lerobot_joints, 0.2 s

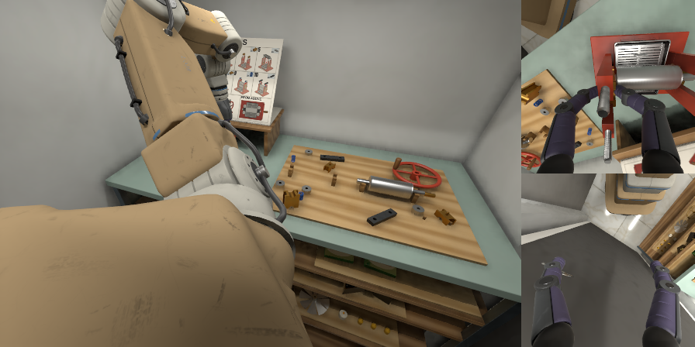R joints 161 17 -127 96 -77 61 65, 346 -215 298, 0 0 -100, 0 100 0, 126, tips 0 -74 146, 0 74 147. L joints 35 133 -68 83 -67 40 0, 37 708 133, 2 -1 -100, -56 83 -2, 17, tips 0 17 146, 0 -17 146. Torso joints 395. Base. Head 80 36. Camera 45 89 479, 14 79 -59, 99 -17 0
{"right_j1.pos": 160.5, "right_j2.pos": 17.0, "right_j3.pos": -126.7, "right_j4.pos": 96.0, "right_j5.pos": -76.7, "right_j6.pos": 61.2, "right_j7.pos": 64.6, "right_grip.pos": 100, "right_thumb_x.pos": 0.0, "right_thumb_y.pos": -74.4, "right_thumb_z.pos": 146.1, "right_index_x.pos": 0.0, "right_index_y.pos": 73.6, "right_index_z.pos": 146.7, "left_j1.pos": 35.3, "left_j2.pos": 133.3, "left_j3.pos": -67.8, "left_j4.pos": 82.7, "left_j5.pos": -67.4, "left_j6.pos": 39.7, "left_j7.pos": -0.5, "left_grip.pos": 13, "left_thumb_x.pos": 0.0, "left_thumb_y.pos": 16.5, "left_thumb_z.pos": 145.6, "left_index_x.pos": 0.0, "left_index_y.pos": -16.9, "left_index_z.pos": 146.4, "t1.pos": 395.3, "forward.pos": 0.0, "left.pos": 0.0, "turn_left.pos": 0.0, "pan.pos": 80.1, "tilt.pos": 36.2}

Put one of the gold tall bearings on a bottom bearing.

{"right_j1.pos": 160.5, "right_j2.pos": 17.0, "right_j3.pos": -126.7, "right_j4.pos": 96.1, "right_j5.pos": -76.7, "right_j6.pos": 61.2, "right_j7.pos": 64.7, "right_grip.pos": 100, "right_thumb_x.pos": 0.0, "right_thumb_y.pos": -74.4, "right_thumb_z.pos": 146.1, "right_index_x.pos": 0.0, "right_index_y.pos": 73.6, "right_index_z.pos": 146.8, "left_j1.pos": 36.2, "left_j2.pos": 132.8, "left_j3.pos": -68.5, "left_j4.pos": 83.0, "left_j5.pos": -66.9, "left_j6.pos": 38.7, "left_j7.pos": -0.1, "left_grip.pos": 1, "left_thumb_x.pos": 0.0, "left_thumb_y.pos": 0.7, "left_thumb_z.pos": 138.7, "left_index_x.pos": 0.0, "left_index_y.pos": 6.9, "left_index_z.pos": 136.0, "t1.pos": 395.4, "forward.pos": 0.0, "left.pos": 0.0, "turn_left.pos": 0.0, "pan.pos": 80.1, "tilt.pos": 36.2}
